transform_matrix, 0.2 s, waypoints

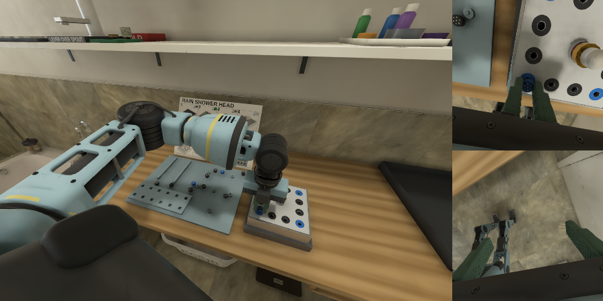R 315 -386 316, 0 0 -100, 0 -100 0, 110. L 463 111 95, 0 0 -100, 22 -98 0, 16. Base. Head 32 36. Camera 163 46 519, 69 43 -59, 53 -85 0
right matrix: 1.000 0.001 0.000 0.315 0.001 -1.000 0.000 -0.386 0.000 0.000 -1.000 0.316; gripper: 0.110
left matrix: 0.976 0.217 -0.004 0.463 0.217 -0.976 0.002 0.111 -0.003 -0.003 -1.000 0.095; gripper: 0.016
base: 0.000 0.000 0.000
head: 0.559 0.627

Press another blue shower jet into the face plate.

right matrix: 1.000 0.001 -0.001 0.315 0.001 -1.000 0.000 -0.386 -0.001 0.000 -1.000 0.316
left matrix: 0.976 0.217 -0.004 0.463 0.217 -0.976 0.002 0.111 -0.004 -0.003 -1.000 0.089; gripper: 0.000
